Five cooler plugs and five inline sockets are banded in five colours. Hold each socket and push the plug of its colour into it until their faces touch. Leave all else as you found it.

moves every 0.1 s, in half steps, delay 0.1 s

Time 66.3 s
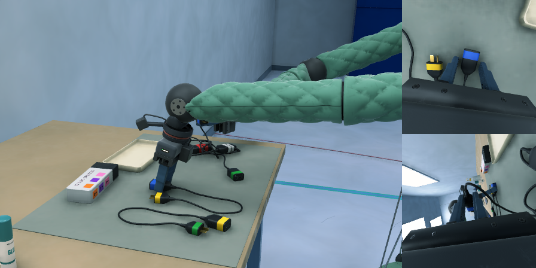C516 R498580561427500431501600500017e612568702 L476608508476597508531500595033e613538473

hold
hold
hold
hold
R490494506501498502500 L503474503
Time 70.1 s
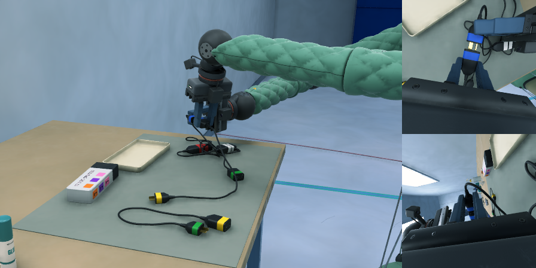C516 R492580562428500431500600500017e612569698 L501581549488597523588500548029e616531469

R507494491
R509494490
R512494487
R514492482
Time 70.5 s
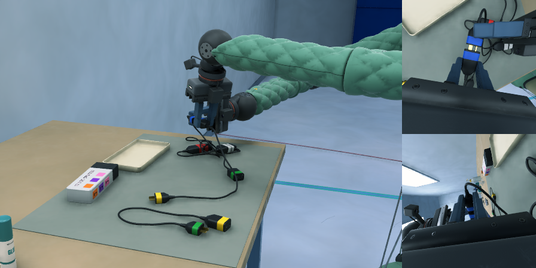C516 R493580560427500431500600500017e612569697 L501581548488597522588500548029e616531469

R515492479
R516492476
R515492479
hold
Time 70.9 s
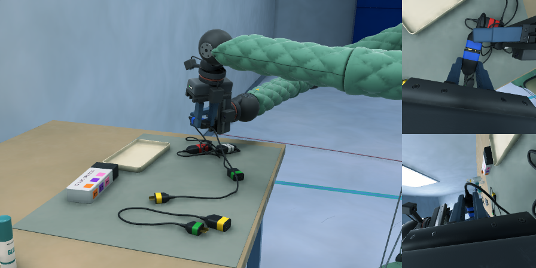C516 R494580558427500432500600501017e612568696 L501581548488597521588500548029e616531469

R512492487
hold
R510492487
R507492495
R503492503
R500492506
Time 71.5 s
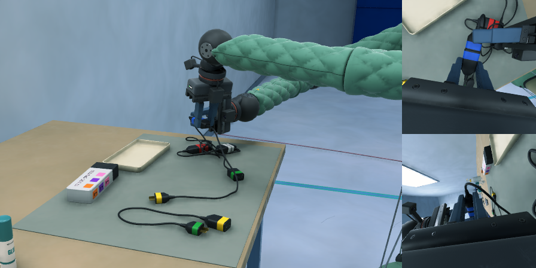C516 R494580558427500432500600501017e612568696 L501581548488597522588500548029e616531469

R498494507
R500494506
hold
hold
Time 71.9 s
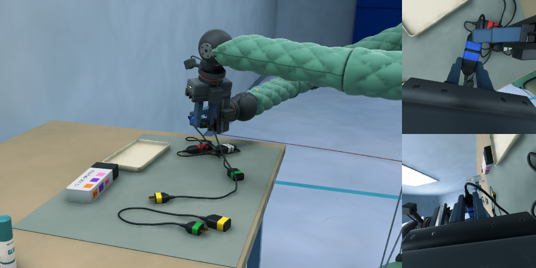C516 R493579559428500431500600500017e612569697 L501581549487597523588500548029e616531469

R501494504500500500517
hold
hold
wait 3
R522494517e502502510
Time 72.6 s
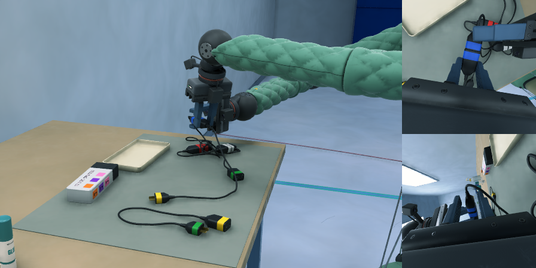C516 R493580559428500431500600501034e612568697 L501581549488597523588500548029e616531469

R539494534e502500538 L500498500500502500500
R542492541e504502543 L490508491500506500500
R537492533e505506530 L479524478500510500500
R522496517e506508509 L464542463500518500500
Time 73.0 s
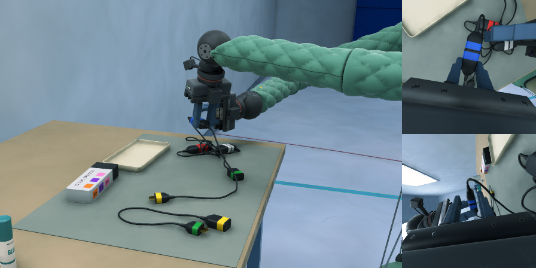C516 R499579565428500431500600500034e612567707 L500582548488597523589500546029e615532470

R509498505e503510490 L456554455500524500500
Re502510482 L456562455500526500500
L462564463500524500500
L475558473499516503500
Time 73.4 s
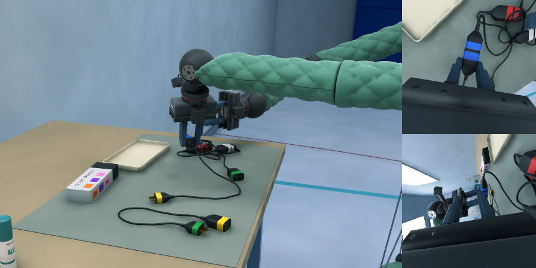C516 R501580567428501431500600501034e612567710 L491594539493597525595499531029e611536474

L488550485499508503500
L494538490
L496526495500502500516
L499514498500500500500
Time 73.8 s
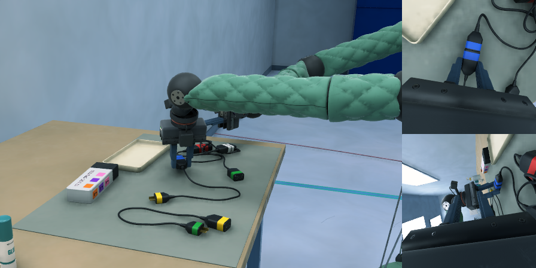C516 R501579567428500431500600501034e612566710 L487606535495597525597499523029e609541477

hold
L503498501
hold
hold
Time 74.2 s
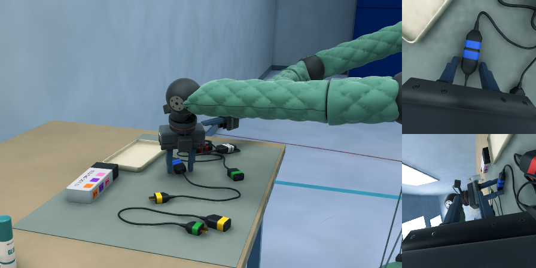C516 R501579567428500431500600501034e612566710 L486608534495597526597499523045e609542477

hold
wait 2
R523496487500496500500 L506470493
R543496472500492500500 L511446485
R563494458501488502500 L530430471500498500500
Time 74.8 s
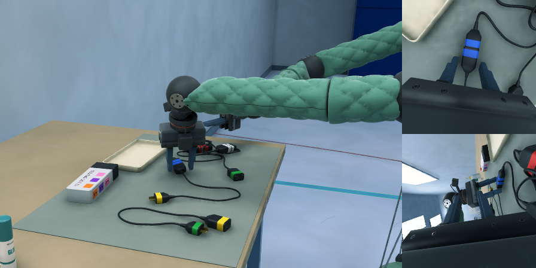C516 R503580566429501430500600501034e612567710 L486607534495597525597499523045e609541477

R573494450499484503500 L551430461500496500500
R573496450498484501500 L571442451501494502500
R564498455500486500500e502510478 L581460444501492502500
R553496464500490500500e500504478 L587476442500490500500
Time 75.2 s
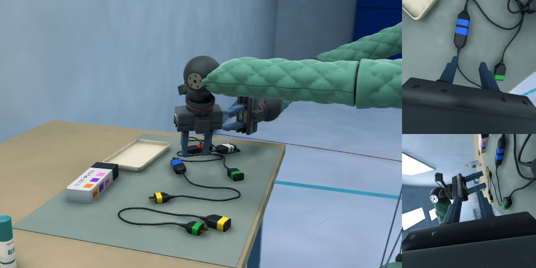C516 R516580556436500423500600500034e613569709 L496593526493597525597500526045e619532467

R537496475500492500500e500508478 L587484442502490499500
R523498487 L587492442502490499500
L589494441500492500500
L580498451500494500500
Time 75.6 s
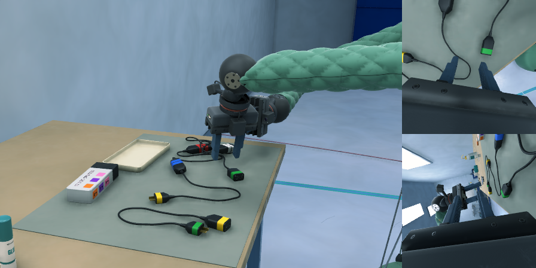C516 R525580550441500419500600500034e613568708 L516590512491596525594500534045e638518456

L569504458502494499500
R501496502 L557514469
L541516479500498500500
L523512489
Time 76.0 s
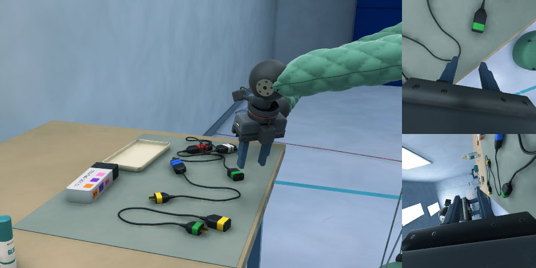C516 R525580550441500419500600500034e613568708 L530593504490596525593500537045e651505450

hold
hold
hold
hold
hold
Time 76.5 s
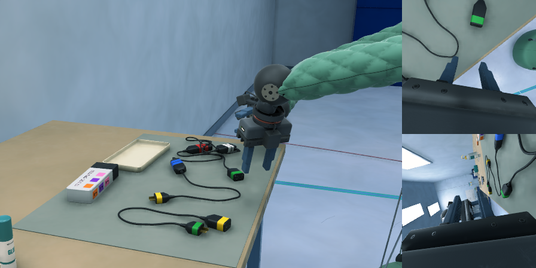C516 R525580550441500419500600500034e613568708 L531594503490596525593500537045e653504450

R503496503
hold
hold
hold
L495502526
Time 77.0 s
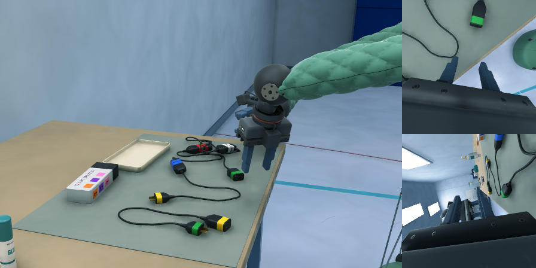C516 R525580550441500419500600500034e613568708 L531594503490596525593500537045e653504450

L484512552500498500500
L475524572499498498500
L472530582497500499500
R503496503 L475534574
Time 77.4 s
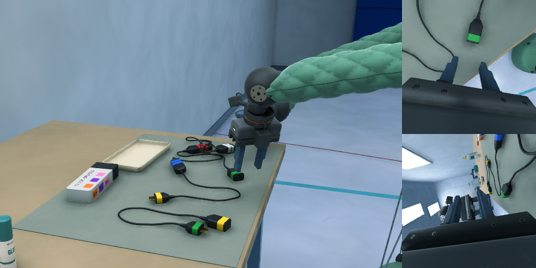C516 R525580550441500419500600500034e613569708 L528597512490596525592500538045e647510452

L481536561
L491534538500498500500
R504494499 L498528518500498500460
L500516506500500500460
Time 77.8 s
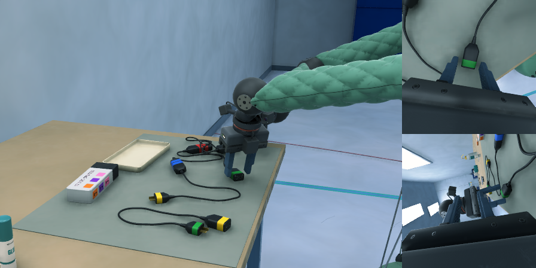C516 R525580551441500419500600500034e613568709 L523606525491597524592499538045e638519455

L501504502500500500460
L501500502500500500490
L501500502500500500490
L501500502500500500490
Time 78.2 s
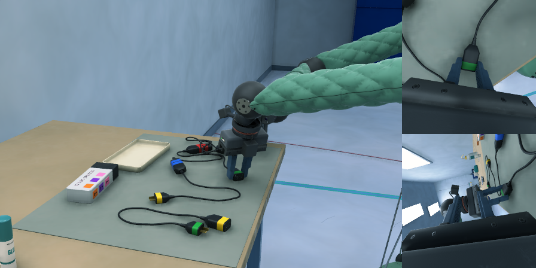C516 R525580550441500419500600500034e613568708 L523608525491597524592499538029e637521456

hold
R503496503
hold
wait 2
R502496499500500500503 L501478502
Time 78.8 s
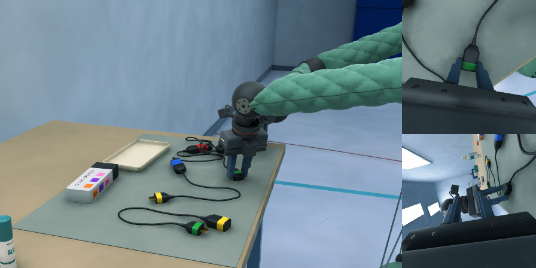C516 R525580551441500419500600500034e613568709 L523608525491597524592499538029e637521456

L501450504
L498420507501508502500
R503494501 L496402512501516502500
R493496488 L487406520500518500500
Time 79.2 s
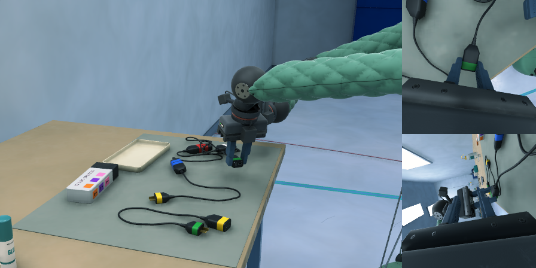C516 R524580550441500419500600500037e613568708 L522596526491597524594500535029e638519455

R481498473497500499500 L476420527500518500500
R478498466 L472440528502512499500e455524522
R480498471 L476458522500506500500e461520522
R492496484 L487470516
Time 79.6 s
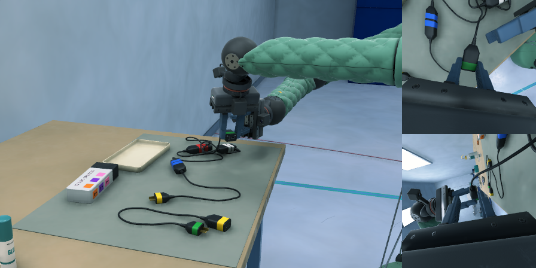C516 R520580545441500419500600499037e613570701 L517582531494596526597499525029e634521458

L499486509
hold
hold
hold
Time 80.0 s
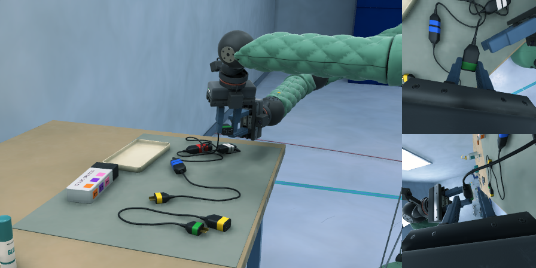C516 R519580543441500419500600499037e613570699 L516580532494597525597500524029e631522459

hold
L502500499
R502496499
hold
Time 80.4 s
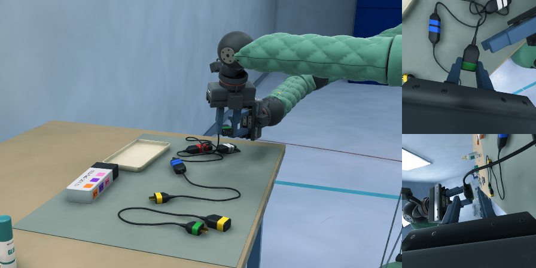C516 R519580543441500419500600499037e613570699 L516580532494597525597500524029e631522459

hold
L503496501
hold
R494494491501500502500
R481494473
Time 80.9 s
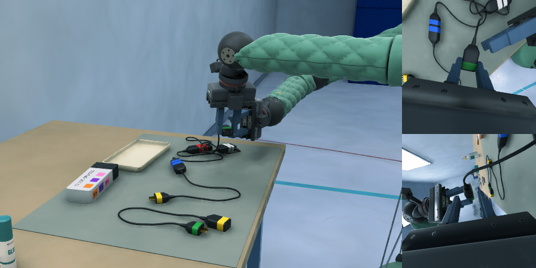C516 R519580543441500419500600499037e613571698 L516580532494597525597500524029e631522459

R475494465503498501500
R480494465 L502496499
R486494480501500502463
hold
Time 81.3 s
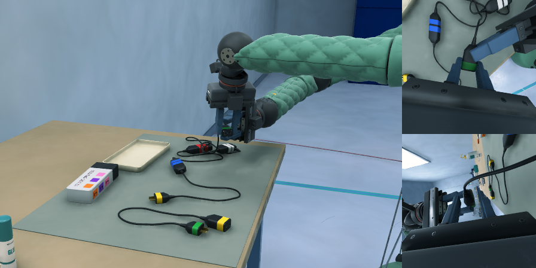C516 R514580536442500419499600501037e613570689 L515580532494597525597500524029e631522459

R501494502 L503494503
R503494501
hold
hold
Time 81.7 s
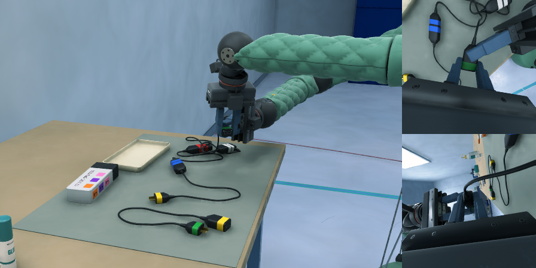C516 R513580535442500419499600500019e613571687 L515580532494597525597500524029e631522459

hold
hold
hold
L503494503503500501515
hold
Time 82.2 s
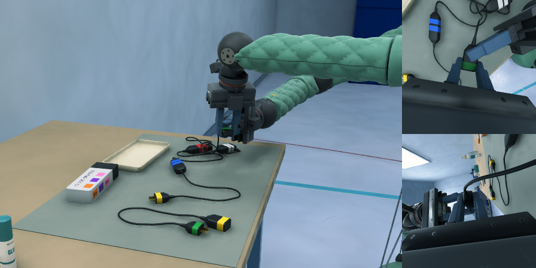C516 R513580535442500419499600500019e613572687 L515580532494597525597500524029e631522459

L503494503500500500500
hold
L503496501
hold
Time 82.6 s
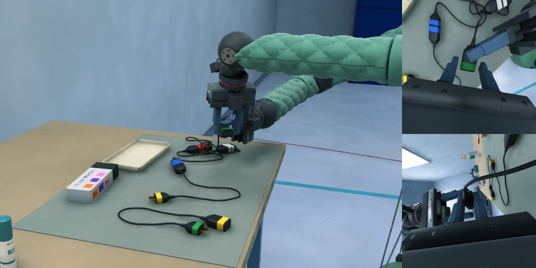C516 R513580535442500419499600501019e613571687 L515580532494596526597500524044e631522459

hold
R504494500
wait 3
L503494503
hold
hold
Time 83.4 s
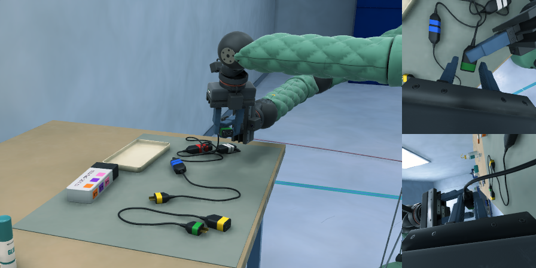C516 R513580535442500419499600501019e613571687 L516580532494596526597500524044e631522459

hold
L505472491
L504450477500498500497
L498452445500490500500
R503494503500502500500 L490474416500482500500
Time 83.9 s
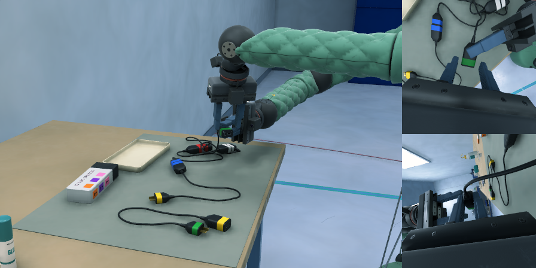C516 R513580535442500419499600501019e613571687 L516575530494596526597500525044e633520458

R501494508500512500500 L485498401500474500500
R499494513499522498500 L481514396500468500500
R500494515499526498500e492480486 L480520400500464500500
R498494518500526500500e495486481 L480520400498462501500
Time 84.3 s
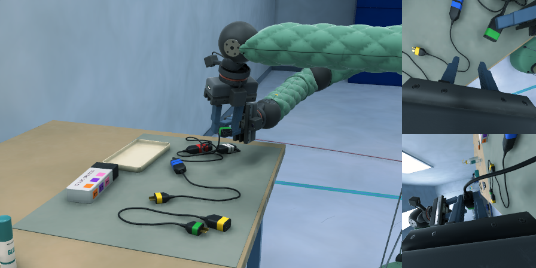C516 R513580536435500424500600501019e612568688 L512574510490596525591499542041e638516455

R501494514498524501500e499496477 L482518406498464501500
R501496513498520501500 L483518408498464501500
R503496507500512500500 L482520404498462501500
L482522404499462503500
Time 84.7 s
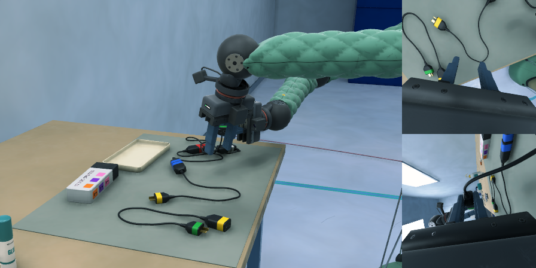C516 R512580539423500436500600500019e611566688 L508579489484597520576499565041e642514454

L480524405499464503500
L479526403498464501500
L482532417498470501500
L483534429498476501500
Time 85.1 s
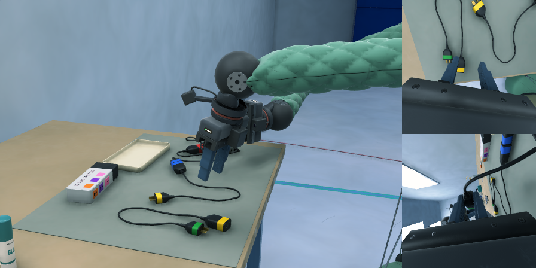C516 R512580540422500438500600500019e611566688 L504584470479596516558500581041e642514454

L485532446498482501500
L488526459498488501500
L496512480498494501500
L502500493
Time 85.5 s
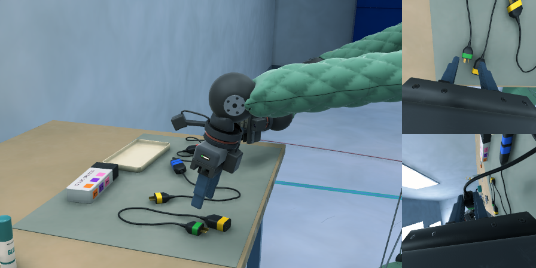C516 R512580540422500438500600500019e611566688 L499593455477597511543500590041e639517455

hold
L503494501500500500500
hold
L501500504500500500495
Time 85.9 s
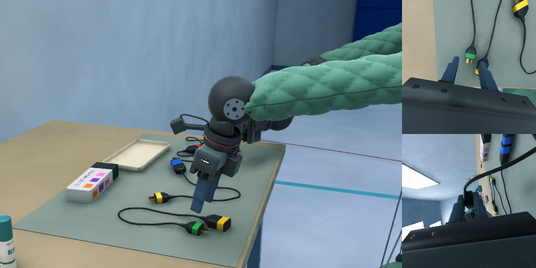C516 R512580540422500438500600500019e611566688 L499594454477597511542500591041e638518455

L498518507
L496536512
L492548514500498500500
L492548512
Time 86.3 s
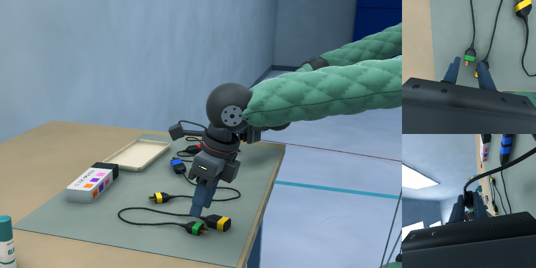C516 R512580540422500438500600500019e611566688 L498598455477597511542500591036e637520456

L494538507
L496524506500500500464
L500510504
L503500501
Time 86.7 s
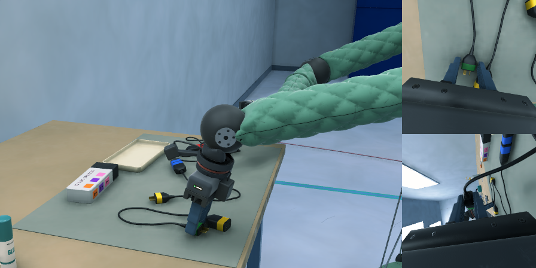C516 R512580539422500438500600500019e611566688 L496608456477597511541499591035e634524458

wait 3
L503498501
hold
hold
R492496501 L502476506
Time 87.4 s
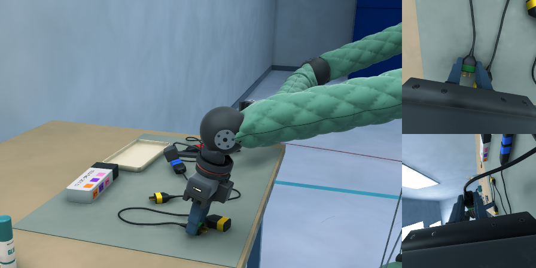C516 R512580540422500438500600500019e611566688 L496608457477597511541500591027e633524458

R480496499 L504454509500498500500
R478496498 L505436513501488502500
R478496500 L507428523501474502500
L509432539500460500500
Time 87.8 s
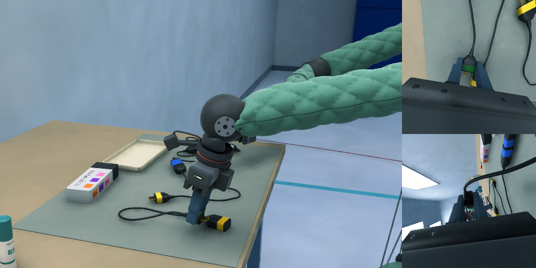C516 R508580539422500438500600500019e611566685 L496601458476597510538500593027e635521457

R499494503 L510442554500450500500
L511456560500446500500
R503496501500498500500 L512468562500442500500
L513478561500440500500
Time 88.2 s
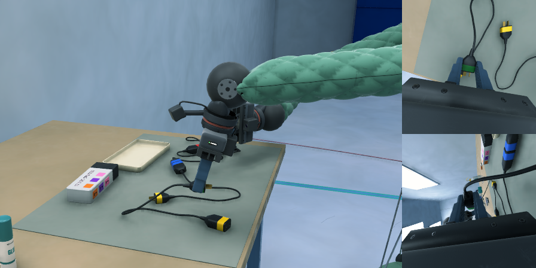C516 R507580539422500438500600500019e611566684 L498589468474597501504500600027e638517455

R503496501 L515484561500442500500
L515486559500442500500
L513486559500442500500
L512486558500444500500
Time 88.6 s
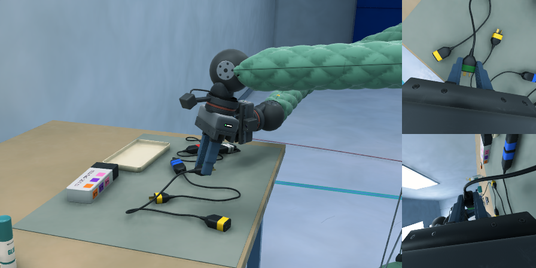C516 R507580539422500437500600500019e611566684 L500586481476597490461500592027e637518456

L515486559500442500500
L516486558500442500500e456524524
L516486562500442500500e456524526
L517482564500442500500e453530529
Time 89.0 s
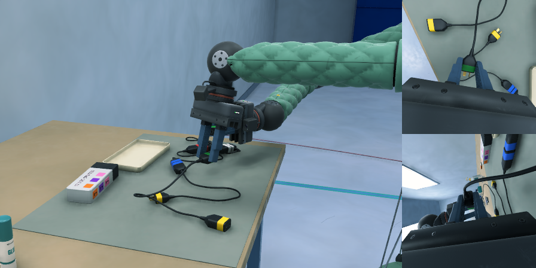C516 R507580539422500437500600500019e611566684 L503584493482597481426500568027e632522459

L517488566499442498500
L516488569500442500500
L516486573500446500500
L515486565500456500500
